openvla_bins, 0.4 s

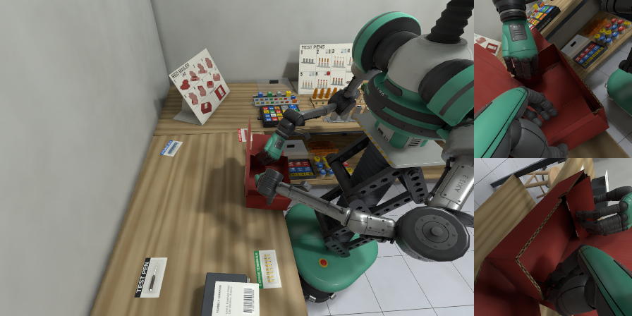R 112 13 945, -52 44 73, -18 78 -60, 0, tips 17 39 124, 21 52 126, 3 49 124, -11 46 119, -27 49 109. L 115 137 794, 1 72 69, -9 69 -72, 44, tips 15 -20 124, 21 -78 125, 4 -80 125, -12 -75 122, -27 -79 109. Base. Camera 713, -1 -72 -69

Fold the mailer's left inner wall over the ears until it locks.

128 128 128 128 128 128 0 128 128 127 128 128 128 127 133 131 128 128 128 128 128 128 128 127 126 128 128 128 61 129 125 128 128 132 127 128 131 128 128 130 128 128 130 128 128 128 128
